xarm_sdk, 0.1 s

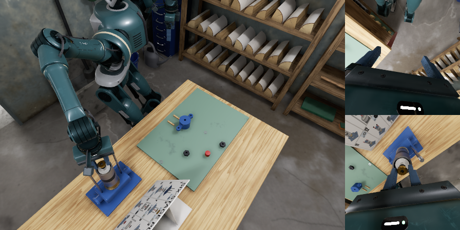R 164 -697 241, 0 0 -100, -85 -53 0, 31. L 271 98 273, 0 0 -100, 0 100 0, 110. Base. Camera 443 -971 937, -8 60 -79, 99 16 2
right.set_servo_cartesian([164.3, -696.6, 240.6, -180.0, -0.1, -57.9])
right.set_gripper_position(236)
left.set_servo_cartesian([271.3, 97.6, 272.7, -180.0, -0.1, -180.0])
left.set_gripper_position(850)
base.move(0.0, 0.0, 0.0)

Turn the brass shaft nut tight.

right.set_servo_cartesian([164.5, -696.5, 240.9, -180.0, -0.1, -43.9])
right.set_gripper_position(113)
base.move(0.1, 0.1, 0.0)
